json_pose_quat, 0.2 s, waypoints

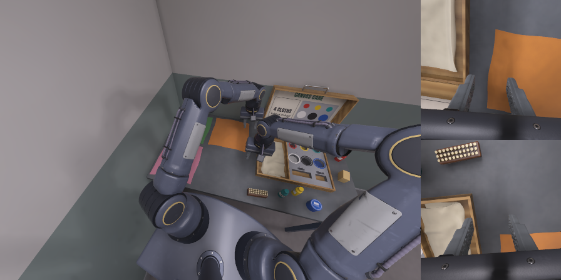R 416 -15 183, -1 0 -100, -20 98 0, 49. L 606 59 176, 3 -13 -99, -20 97 -13, 44. Base. Head 26 54. Camera 40 31 774, 52 25 -81, 44 -90 0
{"right": {"position": [0.416, -0.015, 0.183], "rotation": [0.003, 0.100, -0.995, 0.001], "gripper": 0.049}, "left": {"position": [0.606, 0.059, 0.176], "rotation": [0.006, -0.104, 0.992, -0.067], "gripper": 0.044}, "base": [0.000, 0.000, 0.000], "head": [0.452, 0.950]}

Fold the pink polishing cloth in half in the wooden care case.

{"right": {"position": [0.395, 0.029, 0.181], "rotation": [-0.001, 0.102, -0.995, 0.000]}, "left": {"position": [0.581, 0.096, 0.176], "rotation": [0.005, -0.102, 0.994, -0.045], "gripper": 0.048}}
